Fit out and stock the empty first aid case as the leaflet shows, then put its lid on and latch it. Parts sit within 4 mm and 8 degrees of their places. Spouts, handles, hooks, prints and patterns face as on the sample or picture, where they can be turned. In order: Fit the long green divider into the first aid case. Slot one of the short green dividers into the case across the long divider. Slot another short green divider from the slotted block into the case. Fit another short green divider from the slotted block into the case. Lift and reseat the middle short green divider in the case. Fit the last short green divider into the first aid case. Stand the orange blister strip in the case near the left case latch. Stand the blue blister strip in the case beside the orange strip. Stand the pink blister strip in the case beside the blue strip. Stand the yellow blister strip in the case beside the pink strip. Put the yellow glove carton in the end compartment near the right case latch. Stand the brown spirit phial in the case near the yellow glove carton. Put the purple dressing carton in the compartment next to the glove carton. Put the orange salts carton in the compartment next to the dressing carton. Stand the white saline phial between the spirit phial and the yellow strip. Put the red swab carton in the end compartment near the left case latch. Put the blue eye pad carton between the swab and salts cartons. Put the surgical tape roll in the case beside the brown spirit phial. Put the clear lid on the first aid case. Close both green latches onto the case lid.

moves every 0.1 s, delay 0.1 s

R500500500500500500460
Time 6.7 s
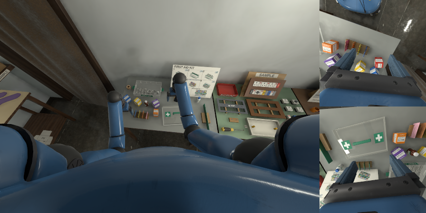C561 R531677361500600500400500498094e547643287 L437686336500600500400500498094e445650260

R505502499500500500460 L500501500501500500500
R512505497500500500460 L500502501502500500500
R525510495500501500500 L500503501502500500500
R540515494500501500460 L500503501502500501500
R551519492500501500460 L500502501502500501500
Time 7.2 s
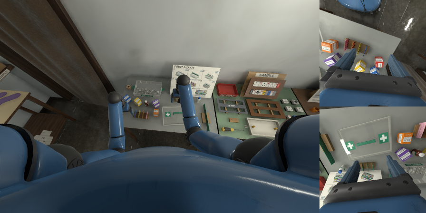C561 R542682359500600500400500499063e551645283 L437687336500600503400500498094e446650258

R557522490500502500461
R559523490
R560523491500502499500
R559523491500502499500
R559523490
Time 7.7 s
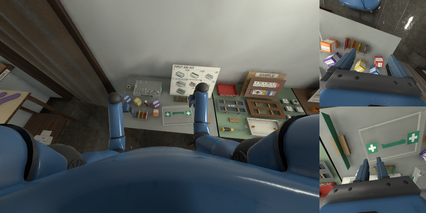C561 R571693354500600500400500502024e558647277 L437687337499600504400499498094e445650258

R559523490500501499500
R559523490500502499500
R553523492
R544522494501501499500
R530519496
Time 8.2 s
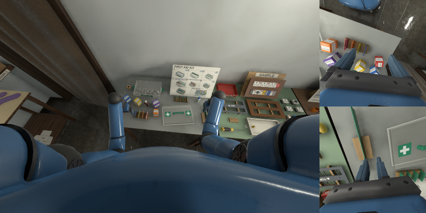C561 R601706349500600500400500504024e566646277 L437687337499600504400499498094e445650258

R516513498500501500500
R506507499
hold
R500500500500500499500
hold
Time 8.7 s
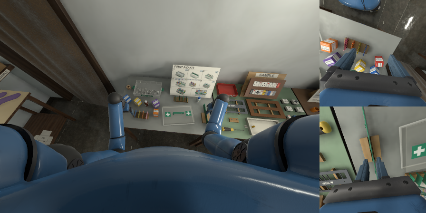C561 R608712348500600500400500505024e570645278 L437688337499600504400499498094e446650258

hold
R500504500
R500509500
R500515501
R500521501
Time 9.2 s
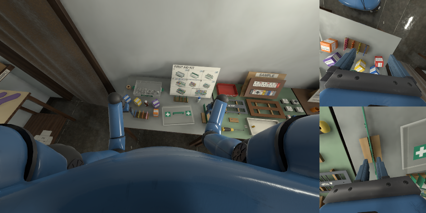C561 R608714348500600500400500505024e570645278 L437688337499600504400499498094e445650258

R500523501
R500521501
R500515500
R500509500
R500505500
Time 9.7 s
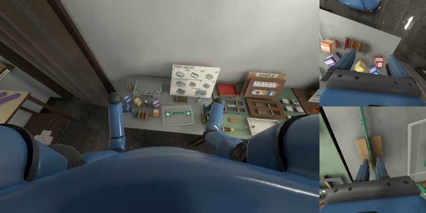C561 R608725348500600500400500505024e571644281 L437688337499600504400499498094e445650258

hold
hold
R500499500500500500476
hold
hold
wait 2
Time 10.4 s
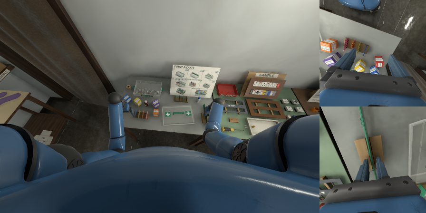C561 R608726348500600500400500505019e571644281 L437688337499600504400499498094e445650258

hold
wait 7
R500500500500500500519
hold
hold
hold
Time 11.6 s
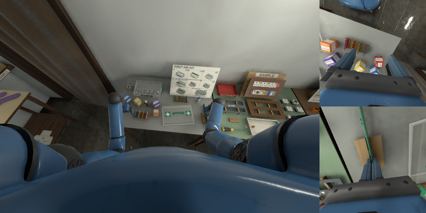C561 R608726348500600500400500505013e571644281 L437688337499600504400499498094e445650258

hold
hold
R500496499
R500490499
R500481500
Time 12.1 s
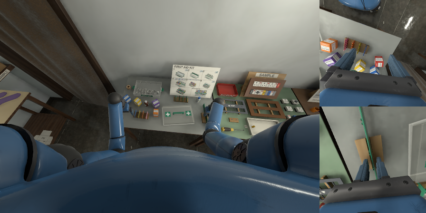C561 R608724348500600500400500505024e571644281 L437688337499600504400499498094e445650258

R500473500
R500472499
R500478499
R500487500
hold
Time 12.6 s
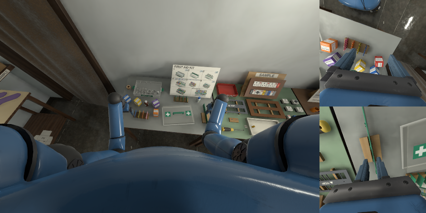C561 R608712348500600500400500505024e570645279 L437688337499600504400499498094e446650258

hold
hold
hold
R500505500
R500511500
R500518500
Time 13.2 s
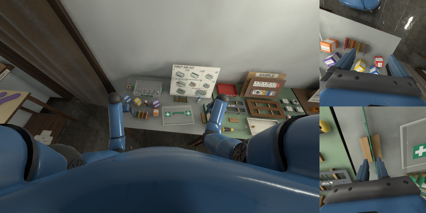C561 R608714348500600500400500505024e570645279 L437688337499600504400499498094e445650258

R500522500
R500522500
R500519500
R499513500
R499507500
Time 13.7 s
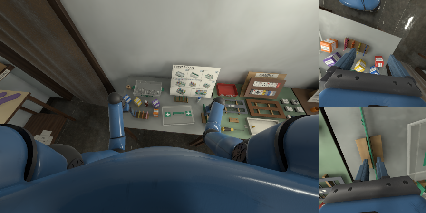C561 R608725348500600500400500505024e571644281 L437688337499600504400499498094e445650258

hold
hold
R500500499500500500476
hold
R501500500
hold
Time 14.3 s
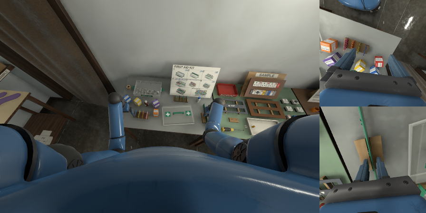C561 R608726348500600500400500505024e571644281 L437688337499600504400499498094e445650258

hold
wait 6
R500499500500500500519
hold
hold
hold
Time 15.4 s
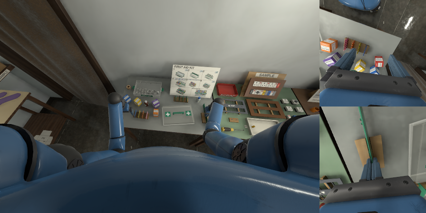C561 R608726348500600500400500505015e571644281 L437688337499600504400499498094e445650258

hold
hold
R500497500
R499490500
R499481499
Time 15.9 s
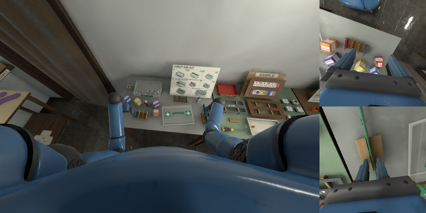C561 R608725348500600500400500505024e571644281 L437688337499600504400499498094e445650258

R500473499
R500473499
R500479500
R500487500
R500495500
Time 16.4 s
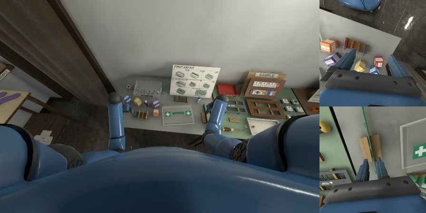C561 R608712348500600500400500505024e570645279 L437688337499600504400499498094e446650258

hold
hold
R500499500
R500502500
R500508500
R500515500
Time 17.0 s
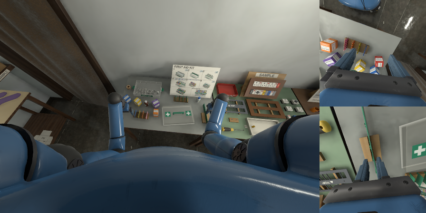C561 R608712348500600500400500505024e570645279 L437688337499600504400499498094e445650258

R500521500500499500500
R500522500
R500520500
R500516500
R500511500
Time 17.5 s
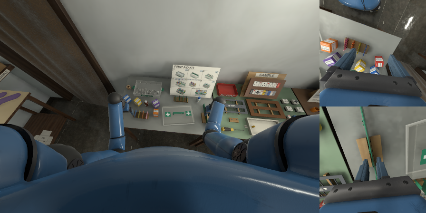C561 R608723348500600500400500504024e571644281 L437688337499600504400499498094e445650258

R500505500
hold
hold
R500500499500500500476
hold
hold
